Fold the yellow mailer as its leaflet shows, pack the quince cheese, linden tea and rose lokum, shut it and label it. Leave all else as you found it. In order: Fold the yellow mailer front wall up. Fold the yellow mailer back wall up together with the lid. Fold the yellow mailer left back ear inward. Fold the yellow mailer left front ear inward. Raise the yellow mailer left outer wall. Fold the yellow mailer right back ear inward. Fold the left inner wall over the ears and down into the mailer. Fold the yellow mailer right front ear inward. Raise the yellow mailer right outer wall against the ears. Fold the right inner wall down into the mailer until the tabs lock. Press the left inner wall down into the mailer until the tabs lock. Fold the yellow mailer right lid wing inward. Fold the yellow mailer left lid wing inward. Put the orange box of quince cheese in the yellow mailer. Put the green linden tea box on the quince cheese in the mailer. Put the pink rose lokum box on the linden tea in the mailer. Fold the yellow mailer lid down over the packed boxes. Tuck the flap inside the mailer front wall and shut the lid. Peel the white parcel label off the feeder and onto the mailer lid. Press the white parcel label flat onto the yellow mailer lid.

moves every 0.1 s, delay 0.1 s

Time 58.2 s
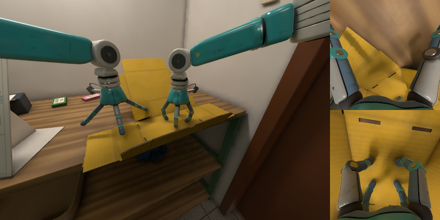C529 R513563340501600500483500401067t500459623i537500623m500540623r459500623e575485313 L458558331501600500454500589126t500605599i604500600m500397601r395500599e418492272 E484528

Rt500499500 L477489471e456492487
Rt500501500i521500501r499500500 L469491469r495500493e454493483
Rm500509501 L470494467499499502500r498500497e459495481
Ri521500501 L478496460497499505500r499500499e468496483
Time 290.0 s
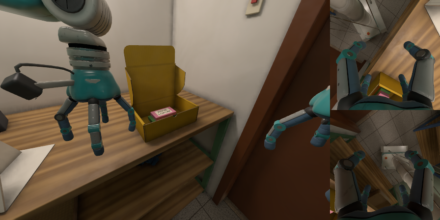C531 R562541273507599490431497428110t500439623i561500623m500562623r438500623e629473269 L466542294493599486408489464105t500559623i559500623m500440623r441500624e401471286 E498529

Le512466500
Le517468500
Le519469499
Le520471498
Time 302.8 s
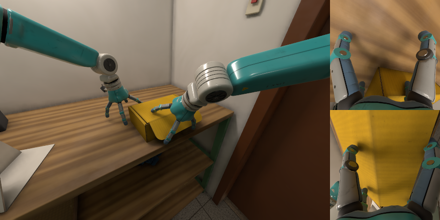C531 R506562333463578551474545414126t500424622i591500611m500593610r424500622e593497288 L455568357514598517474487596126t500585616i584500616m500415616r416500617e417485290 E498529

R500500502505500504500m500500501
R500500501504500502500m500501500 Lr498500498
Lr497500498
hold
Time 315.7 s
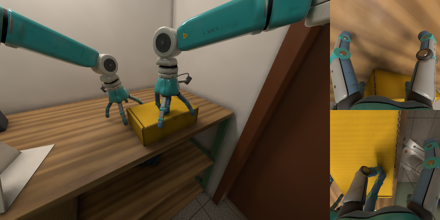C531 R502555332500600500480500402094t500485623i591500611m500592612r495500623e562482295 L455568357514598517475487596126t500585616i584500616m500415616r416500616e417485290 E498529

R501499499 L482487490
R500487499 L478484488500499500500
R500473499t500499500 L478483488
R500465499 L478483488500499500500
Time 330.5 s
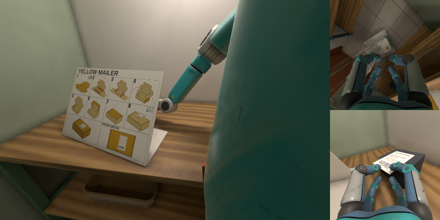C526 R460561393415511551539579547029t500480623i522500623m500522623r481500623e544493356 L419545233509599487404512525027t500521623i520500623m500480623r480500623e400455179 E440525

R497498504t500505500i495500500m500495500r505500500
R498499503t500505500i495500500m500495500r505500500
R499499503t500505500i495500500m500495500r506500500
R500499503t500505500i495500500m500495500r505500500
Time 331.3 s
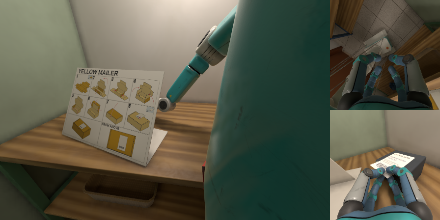C526 R458560396415511551539579547006t500491623i511500623m500511624r492500624e543494356 L419545233509599487404512525027t500521623i520500623m500480623r480500623e400455179 E440525

Rt500499500i494500500m500494500r500500499
Rt500502499i498500499m500496499r505500498
Rt500509496i489500493m500489493r515500492
Rt500515492i481500487m500481487r523500486
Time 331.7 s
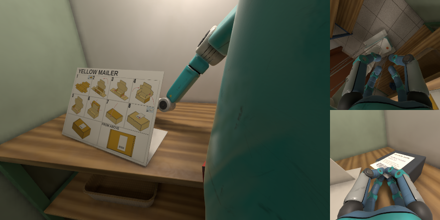C526 R458560396415511551539579547003t500491624i509500625m500508625r491500624e543494356 L419545233509599487404512525027t500521623i520500623m500480623r480500623e400455179 E440525

Rt500518489i476500482m500476482r528500480
R501497498t500514491i480500486m500480486r524500484
R502494496
R502491494t500514491m500480485r524500483
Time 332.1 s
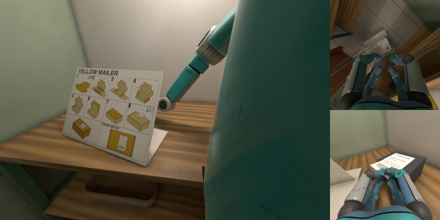C526 R458560395415511551539579547000t500494623i507500622m500506623r494500624e543493356 L419545233509599487404512525027t500521623i520500623m500480623r480500623e400455179 E440525

R502489493t500516490i479500485m500477483r526500481
R501487495
R501486496
R501485496
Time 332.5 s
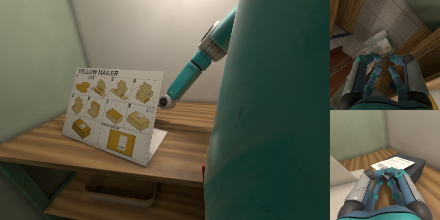C526 R458556394415512551539579547000t500494623i507500622m500506623r494500624e545491357 L419545233509599487404512525027t500521623i520500623m500480623r480500623e400455179 E440525

R501484495
R501480496
R501476497
R501472498e507480501
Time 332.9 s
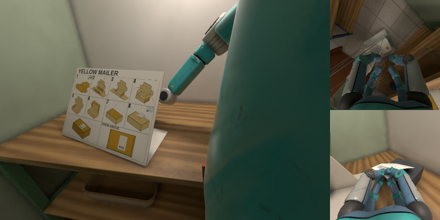C526 R458547392415512551539579547000t500494623i507500622m500506623r494500624e549484358 L419545233509599487404512525027t500521623i520500623m500480623r480500623e400455179 E440525

R501471498
R501480499500499501500
Rt500516489i480500486m500477482r527500480
hold
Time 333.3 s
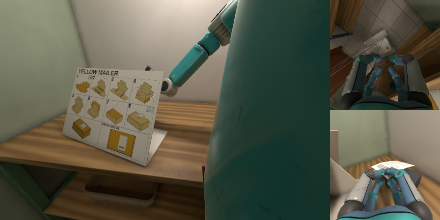C526 R459539392415511551539579547000t500494623i507500622m500506623r494500624e551478358 L419545233509599487404512525027t500521623i520500623m500480623r480500623e400455179 E440525

R500499499
R499496499
R495481499501495504500
R491464498501490509500
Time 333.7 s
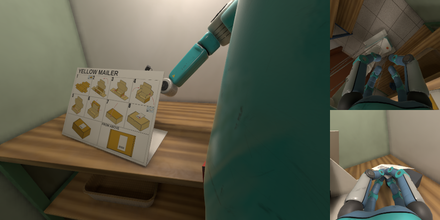C526 R458538391414510550537579548000t500494623i507500622m500506623r494500624e552478358 L419545233509599487404512525027t500521623i520500623m500480623r480500623e400455179 E440525

R489453496501487510500
R489449492500485509500
R489449488500484508500i481501487r527501480
R489450484499484507500
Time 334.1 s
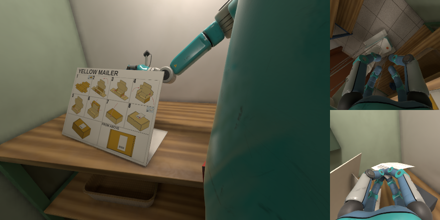C526 R452515388404496529513583554000t500494623i507500622m500506623r494500624e557471357 L419545233509599487404512525027t500521623i520500623m500480623r480500623e400455179 E440525

R489452480498483505500e507480496
R489454476496483502500
R486458471494485500500
R484463467491487500500
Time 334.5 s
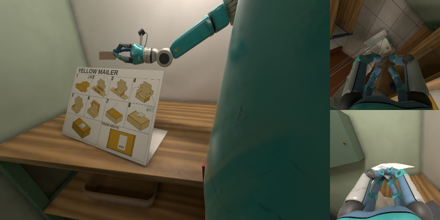C526 R447497379401493508498586551000t500494623i507500622m500506623r494500624e559464355 L419544233509599487404512525027t500521623i520500623m500480623r480500623e400455179 E440525

R480468463488488499500
R478474460485489497500i481501488r527501480
R477481457483491495500
R477487455482492494500
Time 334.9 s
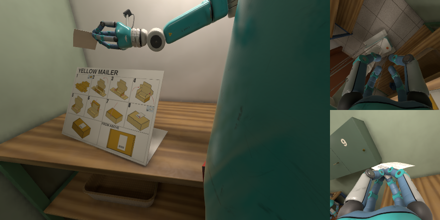C526 R438485362400496492494594532000t500494623i507500623m500506623r494500624e558460355 L419544233509599487404512525027t500521623i520500623m500480623r480500623e400455179 E440525

R477494453482493492500e481495502
R478499452482493490500i482501488m501476481r527501479
R481503452485493489500
R483506451487493488500
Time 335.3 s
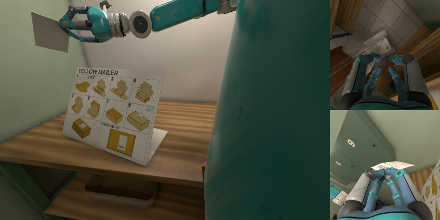C526 R427484339402508480507600503000t500494623i507500623m500506623r494500624e548458356 L419544233509599487404512525027t500521623i520500623m500480623r480500623e400455179 E440525

R485507450490493488500i482501488m501476481r527501479
R486508449494493489500i482501488m501476481r527501479
R486509449499494492500i482501488m501476481r527501479
R486511450503495494500i482501488m501476481r527501479
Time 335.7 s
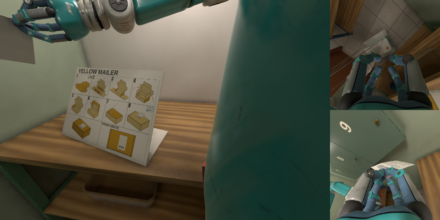C526 R421488319407519470522597495000t500494623i507500623m500506623r494500624e539454355 L419544233509599487404512525027t500521623i520500623m500480623r480500623e400455179 E440525

R486513451508496498500i482501489m501476481r527501479
R486516452514498502500i482501489m501476481r527501479e447468471
R488520452519499505500i482501489m501476481r527501479e442470463
R492522453524500509500i482502489m501476481r527501479
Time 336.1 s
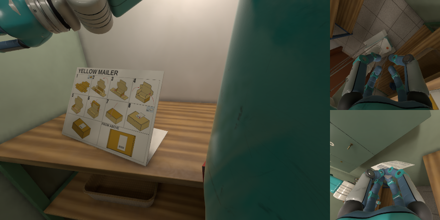C526 R414497296408525470521596516000t500494623i507500623m500506623r494500624e512437341 L419545233509599487404512525027t500521623i520500623m500480623r480500623e400455179 E440525

R499524455526500512500i482502489m501476481r527501479e446497463
R506524458526500513500i482502489m501476481r527501479e452511469
R511520463523500513500i482502489m501476481r527501479
R514515467519499512500i483502489m501476481r527501479
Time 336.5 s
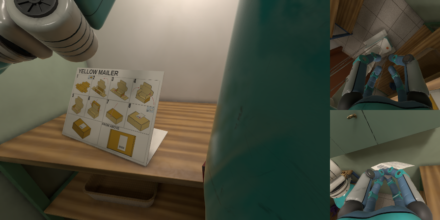C526 R415506280405519477506588548000t500494623i507500623m500506623r494500624e495438330 L419545233509599487404512525027t500521623i520500623m500480623r480500623e400455179 E440525

R510508480511499507500i483502489m501476481r528501479
R504501493i483502489m501476481r528501479
Ri483502489m501476480r528502479
Ri483502489m501476480r528502478
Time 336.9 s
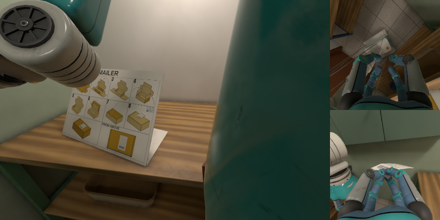C526 R418509273403514478498580560000t500494623i507500623m500506623r494500624e485442322 L419545233509599487404512525027t500521623i520500623m500480623r480500623e400455179 E440525

Ri483502489m501476480r528502478
Ri483502489m501476480r528502478
Ri483502490m501476481r528502479
R500498500i483502490m501476481r528502479
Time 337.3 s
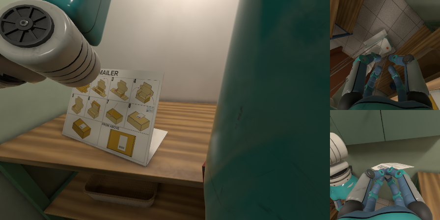C526 R418509273403514478498580559000t500494623i507500623m500506622r494500624e485442322 L419545233509599487404512525027t500521623i520500623m500480623r480500623e400455179 E440525

R500498499i483502490m501476481r528502479
Ri483502489m501476481r528502478
Ri483502489m501476481r528502478
Ri483502489m501476481r528502478
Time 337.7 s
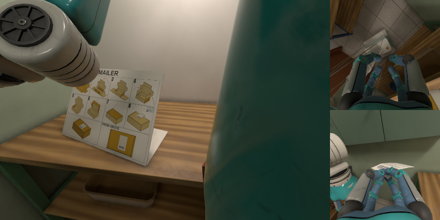C526 R418509273403514478498581559000t500494623i507500623m500506622r494500624e485442322 L419545233509599487404512525027t500521623i520500623m500480623r480500623e400455179 E440525

R500498497i483502489m501476480r528502478 L500499498 B497498497
Ri484502490m501476481r528502478 B486498491
R502498498i484502490m501476481r528502478 L502498497 B472498479
Ri484502490m501476481r528502478 L505496497 B459500460
